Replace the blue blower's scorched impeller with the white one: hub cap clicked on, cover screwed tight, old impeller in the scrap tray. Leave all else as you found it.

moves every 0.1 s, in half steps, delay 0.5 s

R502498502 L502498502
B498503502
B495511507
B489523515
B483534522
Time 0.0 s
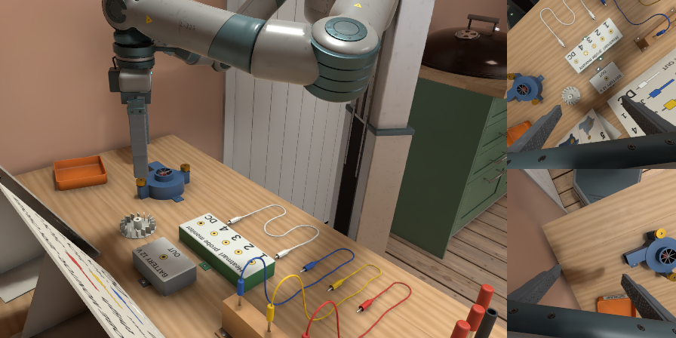C527 R422621552500600500520500402128e473582614 L451594438500600500520500402128e532537415

B478544528
B475551533
L504498499 B472555536
B470557538
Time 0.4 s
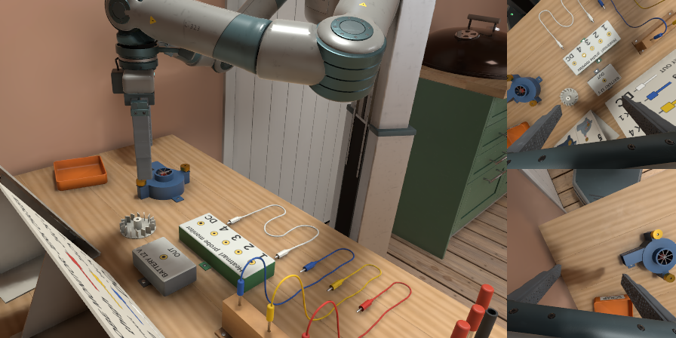C527 R425622546500600500522499403128e476582607 L456594433501600500522499403128e539537410

B470557538
B472555536
B475550533
B478544529
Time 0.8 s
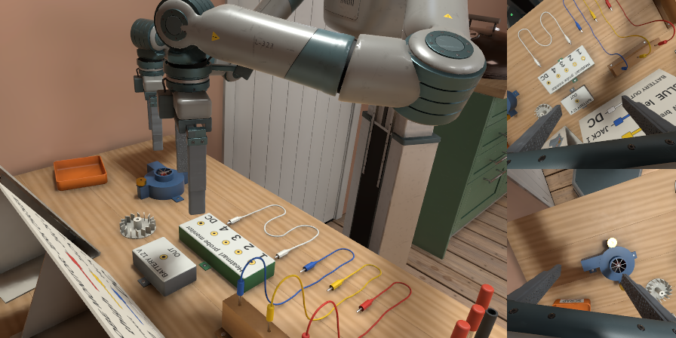C527 R444621513500600500532500405128e488582581 L486594403500600500532500405128e569537390

B482535523
B488524516
B494512509
hold
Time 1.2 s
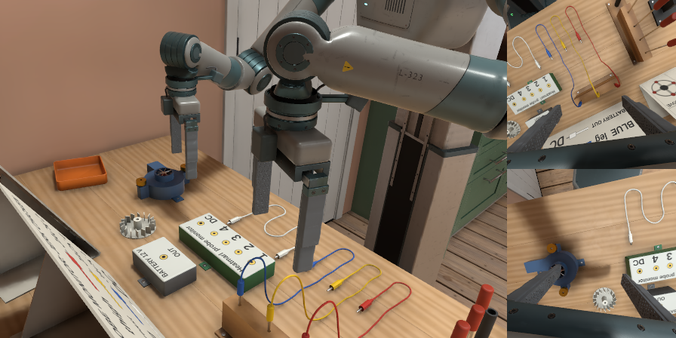C527 R468621480500600501541501409128e504582552 L521594375500600501541501409128e605537371

hold
hold
hold
hold
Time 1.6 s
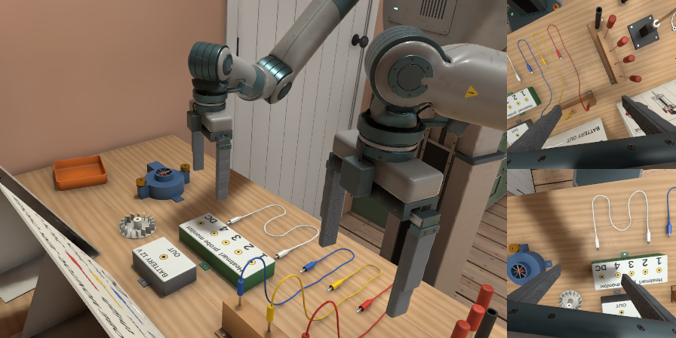C527 R481621465500600501546501411128e513582539 L539594363500600501546501411128e623537363

hold
hold
hold
hold
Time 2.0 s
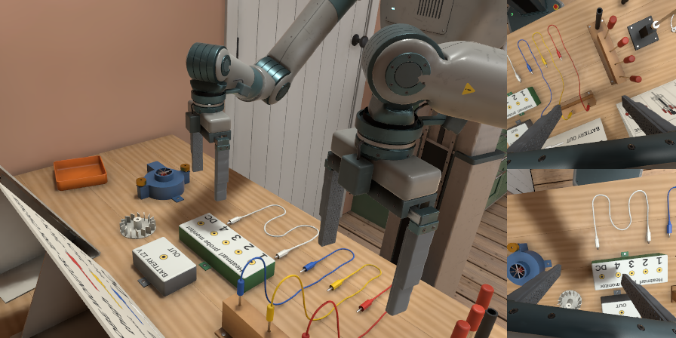C527 R479622465500600500546500411128e513582539 L538594364500600500546500411128e623537363

hold
hold
R499498508500500500460
R483502542500502500460e471494544
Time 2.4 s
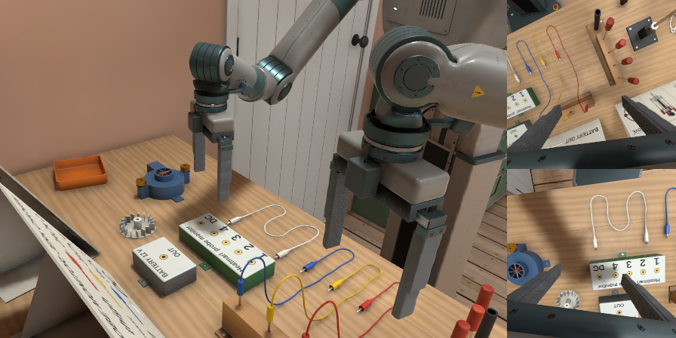C527 R480621465500600500546500411128e513582538 L539594363500600500546500411128e623537363

R466508583500506500460e446486594
R452512615498508500460e424474633
R448514628498508500461e422462647
R448514630500508498500e424450649
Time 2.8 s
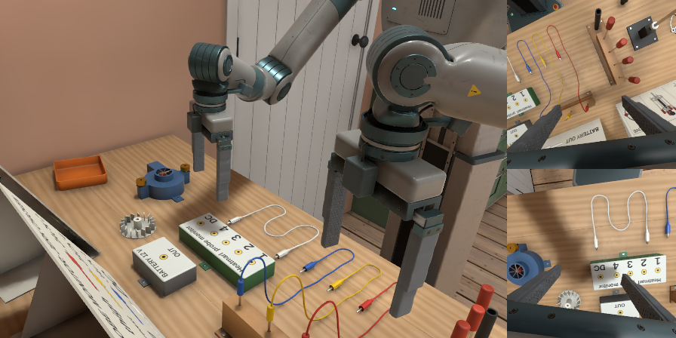C527 R480621465500600500546500411122e513582539 L539594364500600500546500411128e623537363

R450516629500508498500e434442644
R450518629500510498500e455450633
R450522629500510498500
R450532627500510498500
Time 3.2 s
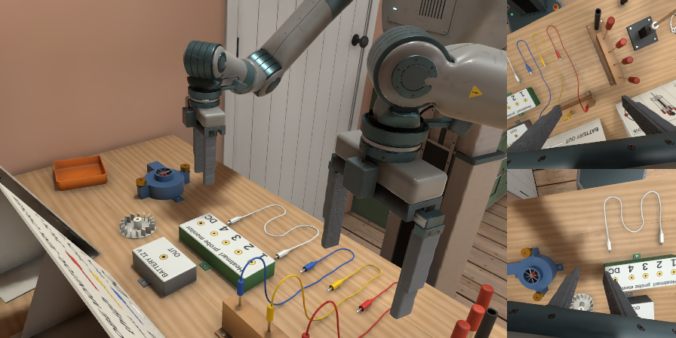C527 R473623480499600500543500410040e503579557 L538594364500600500546500411128e623537363

R453538617
R467530585500506500500
R482516547
hold
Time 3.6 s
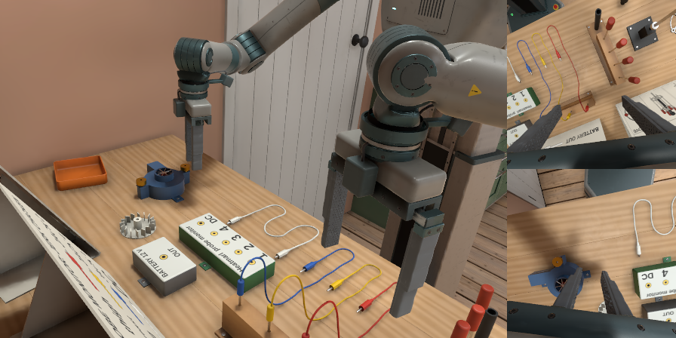C527 R465626501499600500538500408040e495571580 L539594364500600500546500411128e623537363

hold
hold
hold
hold
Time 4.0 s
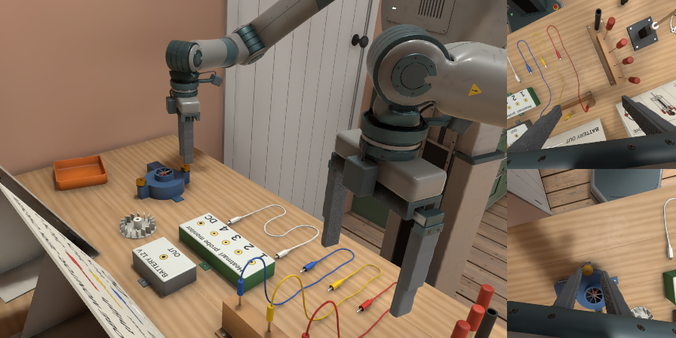C527 R459631516500600500535500406040e496570591 L539594364500600500546500411128e623537363

hold
R502498504
R502496504
hold
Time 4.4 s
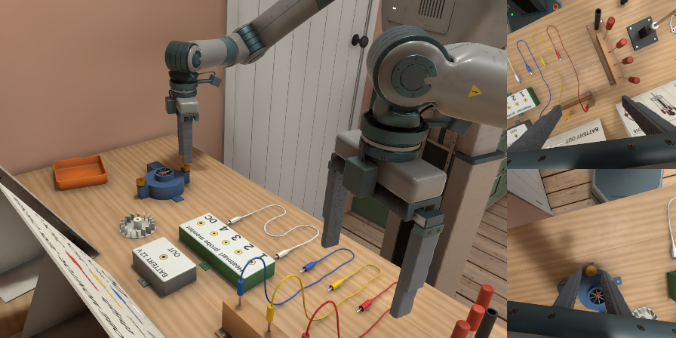C527 R458632516500600500535500406040e496570593 L539594364500600500546500411128e623537363

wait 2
R500504502
R498512502
R498530502498498500500
R500544502
R502544502
R502534502
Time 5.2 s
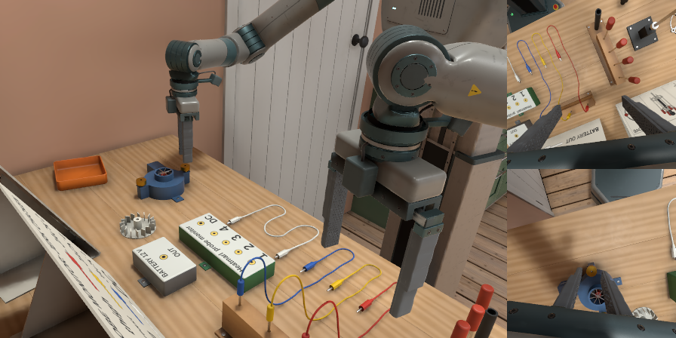C527 R459631517500600500535500406040e496570593 L539594364500600500546500411128e623537363

R500520502
hold
hold
hold
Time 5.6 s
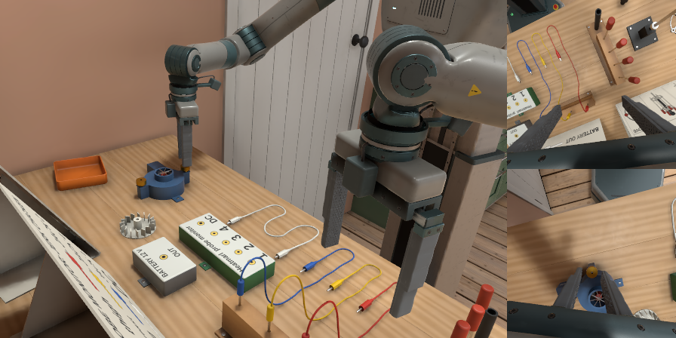C527 R458635517500600500535500406040e497571593 L539594364500600500546500411128e623537363

R502498502500500500460
hold
hold
hold
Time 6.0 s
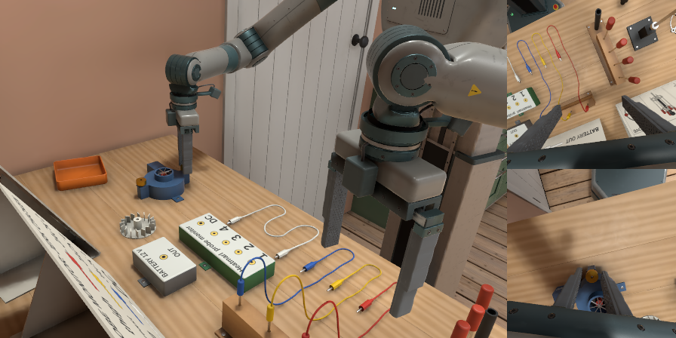C527 R458640517500600500535500406040e499572592 L539594364500600500546500411128e623537363

hold
hold
R500498502500456500500
R500498502500410500500
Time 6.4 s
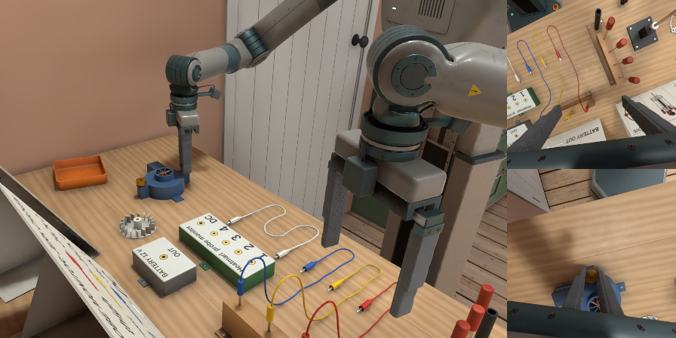C527 R458640516500600500535500406023e499572592 L539594364500600500546500411128e623537363

R500498502500374500500
R500498502500362500500
R500498502500358500500
R500498502500356500500
R502498502500356500500
R502498502500356500500
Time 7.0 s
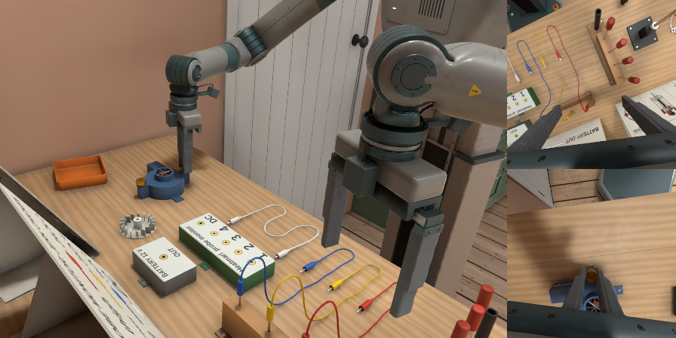C527 R458640517500600500560500420023e496569593 L539594364500600500546500411128e623537363

R502498502500356500500
R502498502500356500500
R502498502500356500500
R502498502500356500500
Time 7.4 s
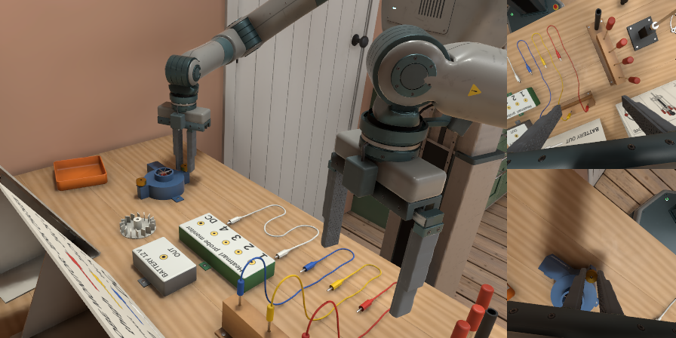C527 R458640517500600500599500488023e491563595 L539594364500600500546500411128e623537363

R502498502500356500500e475462497
R504498503500356500500
R504498503500356500500
R504498503500356500500
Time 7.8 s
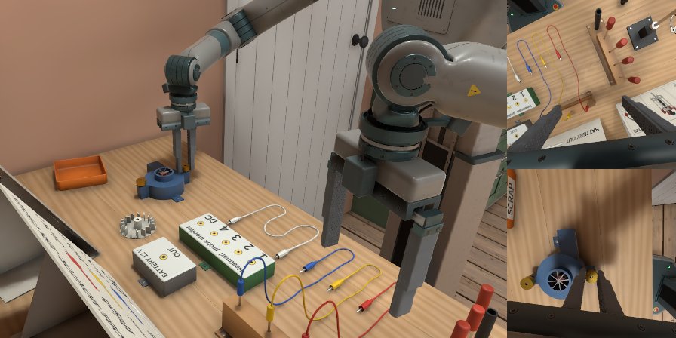C527 R458640517500600500577500564023e487557595 L538594364500600500546500411128e623537363

R504498503500356500500
R504498503500364500500
R502498504500402500500
R502498504500446500513
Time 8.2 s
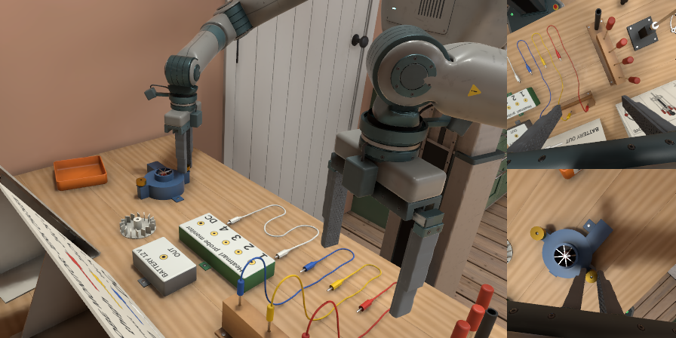C527 R458640516500600500506500600023e484551595 L538594364500600500546500411128e623537363

hold
hold
hold
hold
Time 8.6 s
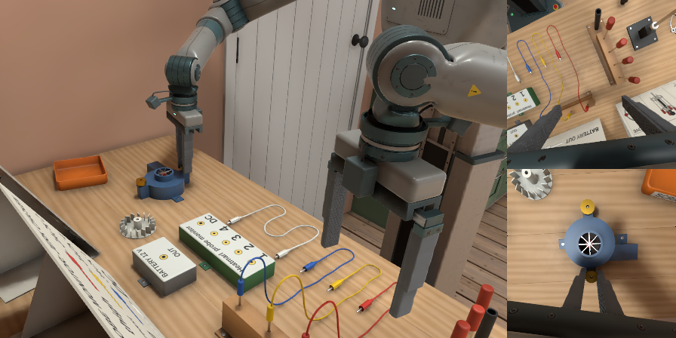C527 R458640516500600500433500575023e481547594 L539594364500600500546500411128e623537363

hold
R502498502
hold
hold
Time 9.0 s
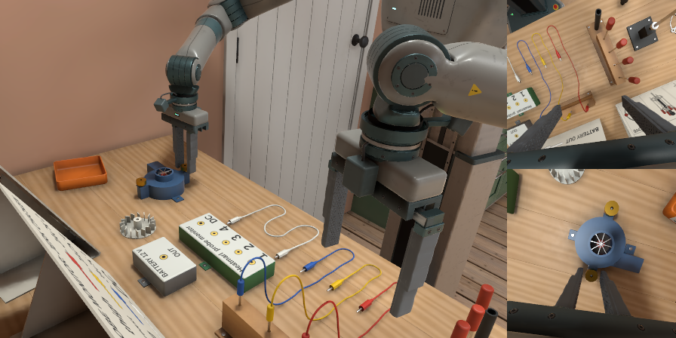C527 R458640517500600500423500564036e481547595 L539594364500600500546500411128e623537363

hold
R500498502500546500500
R500498502500594500500
R502498502500632500500
R502498502500646500500
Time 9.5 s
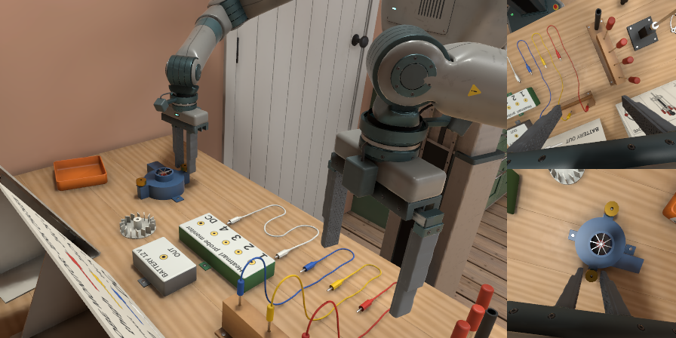C527 R458640517500600500423500564036e481547595 L539594364500600500546500411128e623537363

R502498502500650500500
R500500502500652500500
R502500502500652500500
R500498502500652502500e518530496
R500498502500652502500
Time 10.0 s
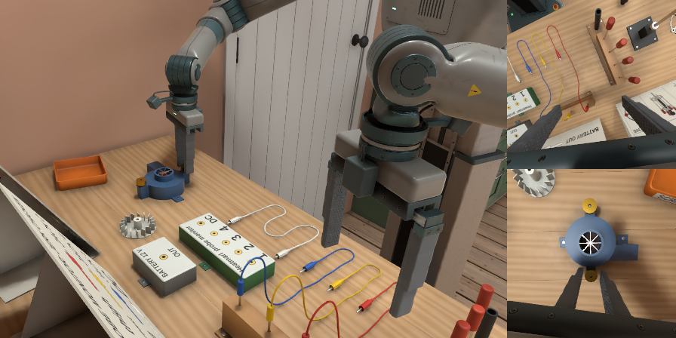C527 R458640517500600500454500589036e482549595 L539594364500600500546500411128e623537363

R502498502500652502500
R502498502500652500500
R502500502500652500500
R500500502500652500500
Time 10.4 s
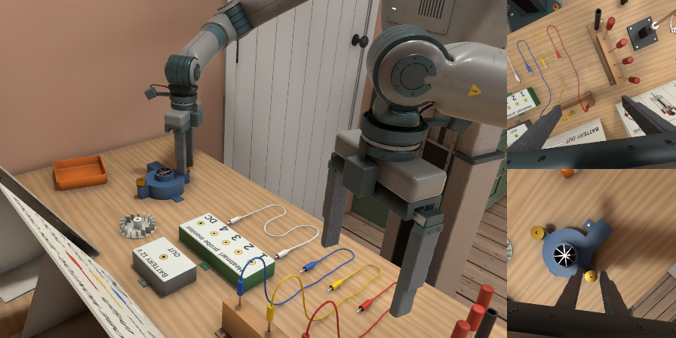C527 R458640517501600500546500589036e486556595 L539594364500600500546500411128e623537363

R500500502500652500500
R502498502500652500500
R502498502500652500500
R502498502500652500500
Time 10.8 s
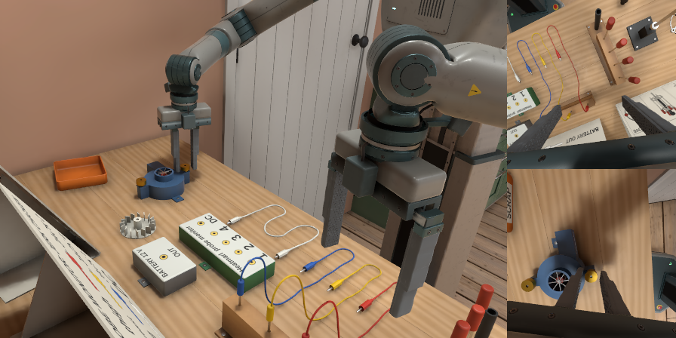C527 R458640517500600500597500523036e490561595 L539594364500600500546500411128e623537363

R502500500500652500500e531540478
R500500502500652500500
R500500502502650500500
R501498504500650500500
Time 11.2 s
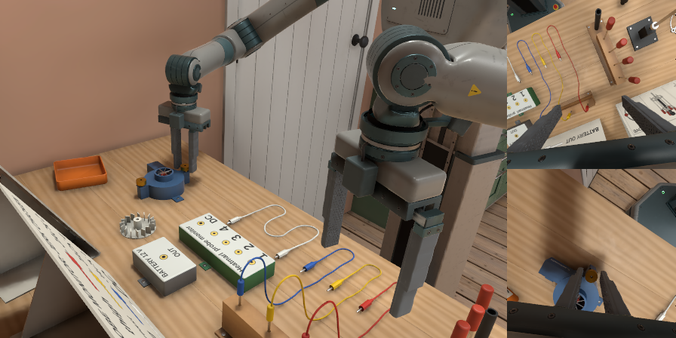C527 R458640517500600500581500441036e495568594 L539594364500600500546500411128e623537363

R502498502500652500500
R502498502500652500500
R502500502502652500500
R500500502502652500500e546544450
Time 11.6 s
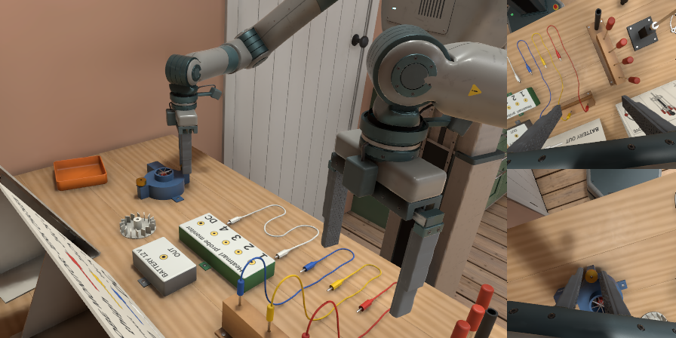C527 R458640516500600500518500402036e500574591 L539594364500600500546500411128e623537363

R501500504502644502500
R502500504502604502500
R502498502500558502464
hold
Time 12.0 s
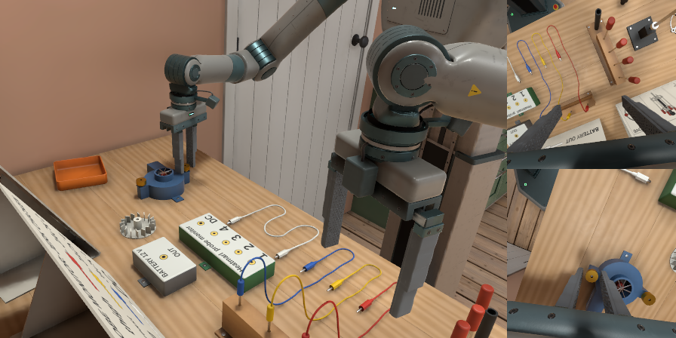C527 R458640516500600499430500429036e509583584 L539594364500600500546500411128e623537363

hold
hold
hold
hold
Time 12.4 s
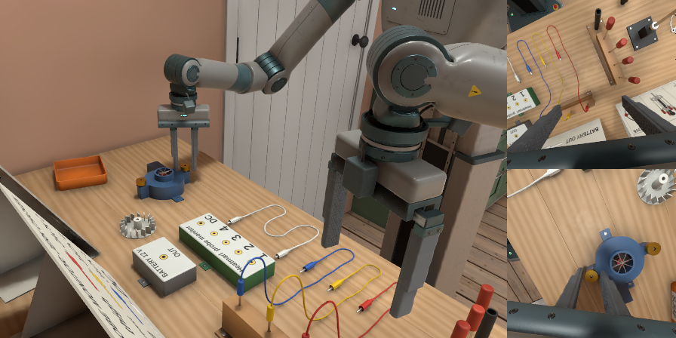C527 R458640516500600500400500494036e515589578 L539594364500600500546500411128e623537363

R502498502500450500500
R502498502500404500500
R502498502500364500500
R502498502500352500500e443450546
R502498502500350500500
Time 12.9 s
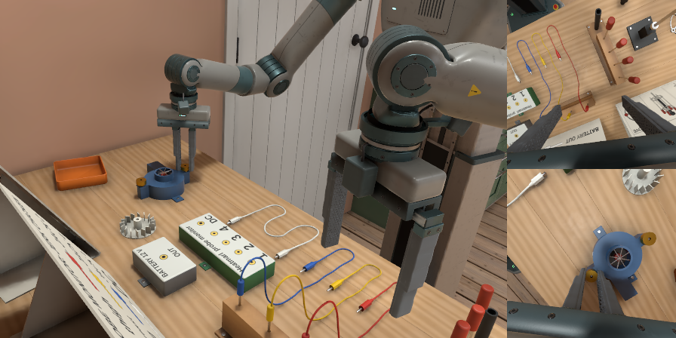C527 R458640516500600500400500500023e516589578 L539594364500600500546500411128e623537363

R502498502500350500500
R502498504500348500500
R502498504500348500500
R502498504500348500500
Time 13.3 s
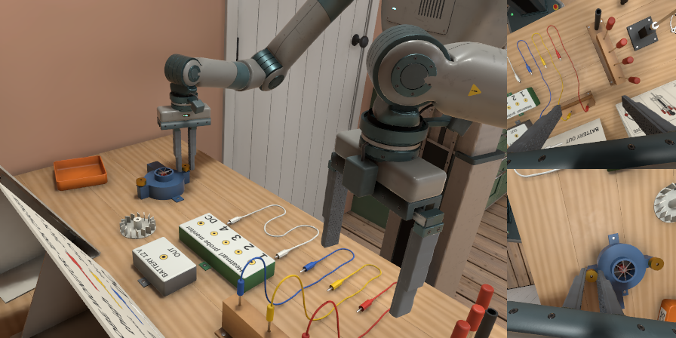C527 R458640516500600500419500441023e509584584 L539594364500600500546500411128e623537363

R502498502500350500500
R502498502500348500500
R502498502500348500500
R502498504500348500500
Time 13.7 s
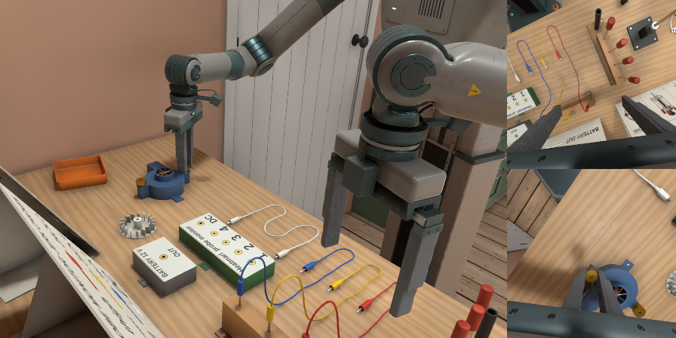C527 R458640516500600500481500402023e503578589 L539594364500600500546500411128e623537363

R502498504500348500500
R502498504500348500500
R502498504500350500500
R502498504500350500500
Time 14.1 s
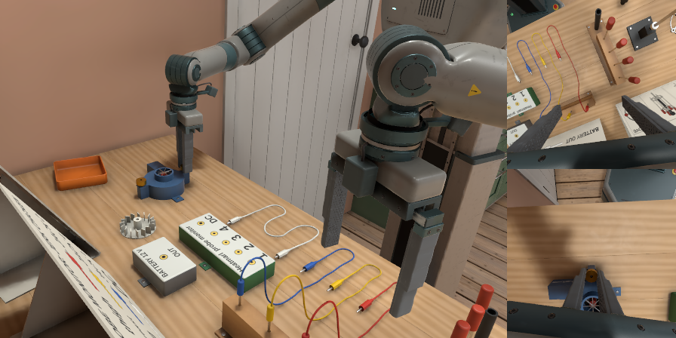C527 R458640516500600500570500428023e495569593 L539594364500600500546500411128e623537363

R502498504500348500500e469458498
R502498504500348500500
R502498504500348500500
R502498502500348500500
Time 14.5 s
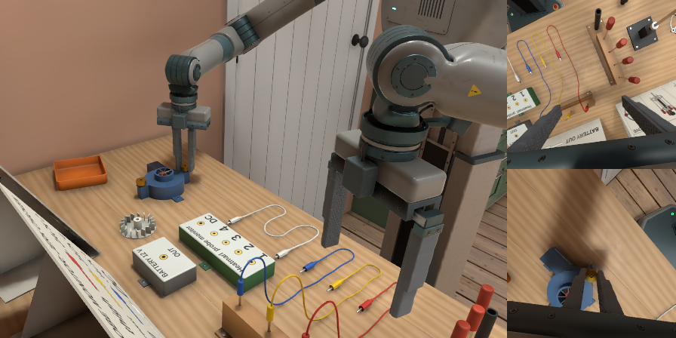C527 R458640516500600500600500506023e491562595 L539594364500600500546500411128e623537363

R502498504500348500500
R502498504500348500500
R502498504500348500500
R502498502500348500500
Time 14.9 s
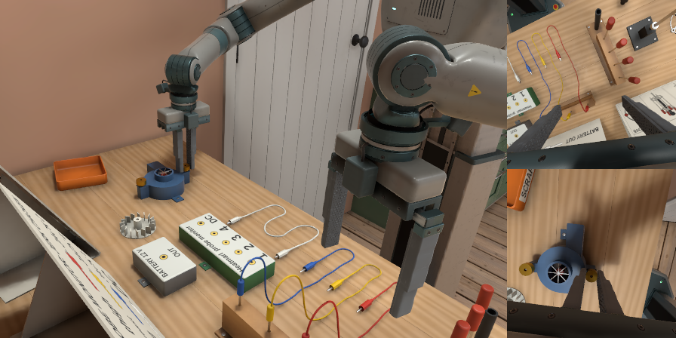C527 R458640516500600500561500579023e486555595 L539594364500600500546500411128e623537363

R502498502500356500500
R502498502500396500500
R502498502500442500513
hold
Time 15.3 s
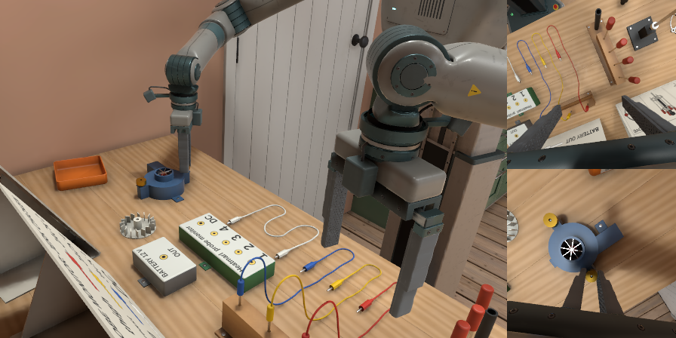C527 R458640516500600500490500600023e484551595 L539594364500600500546500411128e623537363

hold
hold
hold
hold
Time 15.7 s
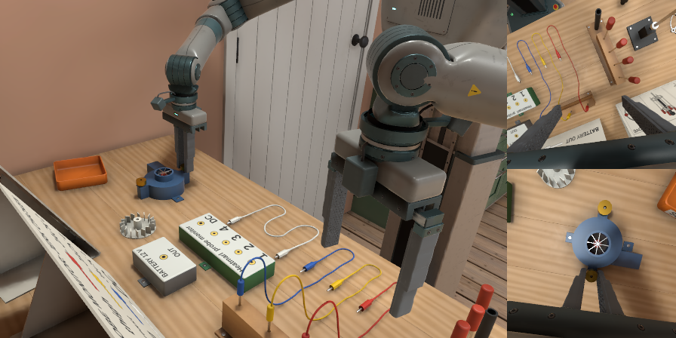C527 R458640516500600500425500566025e481547595 L538594364500600500546500411128e623537363

R500498502
R500498502500508500500
R500498502500548500500
R502498502500594500500
R502500502500630500500
R502500502500644500500e514526500
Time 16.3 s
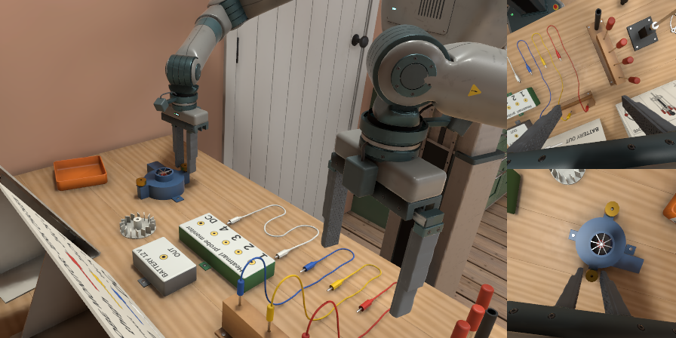C527 R458640516500600500423500564036e481546595 L539594364500600500546500411128e623537363

R500498502500650500500
R500498502500652502500
R500498502500652502500
R502500502500652500500
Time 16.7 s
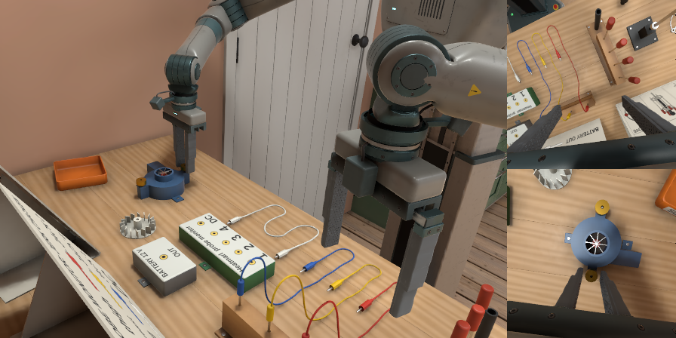C527 R458640517500600500446500584036e482549595 L539594364500600500546500411128e623537363

R502500502500652500500
R502500502500652500500
R500498502500652500500
R502498502500650500500
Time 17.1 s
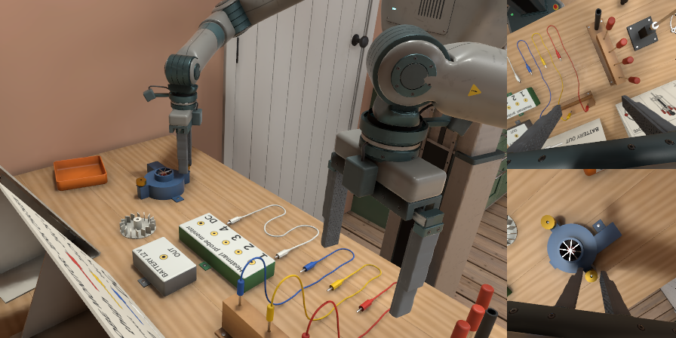C527 R458640517500600500527500596036e485554595 L539594364500600500546500411128e623537363

R500498502500650500500
R502500502502652500500
R500500502502652500500e526538485
R502500502502652500500
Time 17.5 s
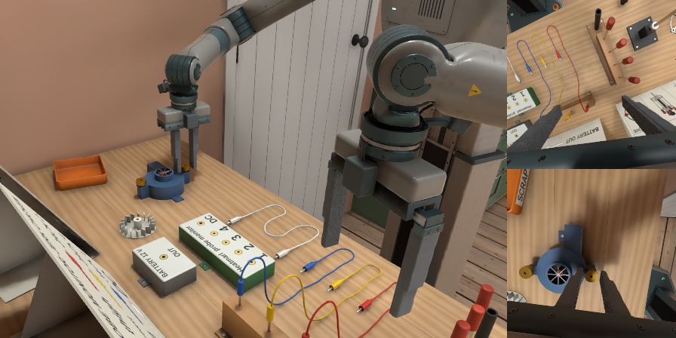C527 R458640516500600500591500543036e489560595 L539594364500600500546500411128e623537363

R501498504500652500500
R502498502500652502500
R502498502500652502500
R502500502500652500500
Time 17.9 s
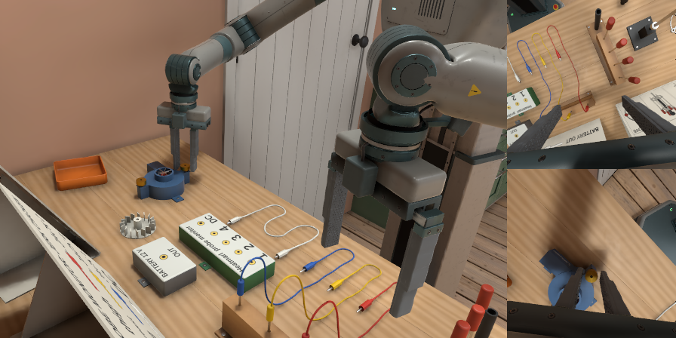C527 R458640516500600500595500470036e492565595 L539594364500600500546500411128e623537363

R500500502500652500500
R500500502500652500500e540544465
R500500502500650500500
R502498504500650500500
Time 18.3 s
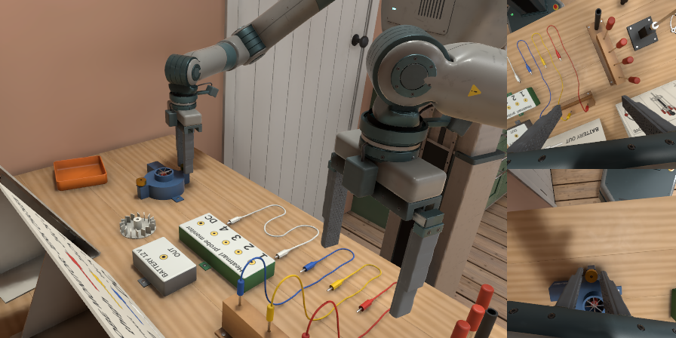C527 R458640517500600500529500404036e499573592 L539594364500600500546500411128e623537363

R502498502500650500500
R502500502502644500500
R502500502502604500500e533528459
R502500502502558502464
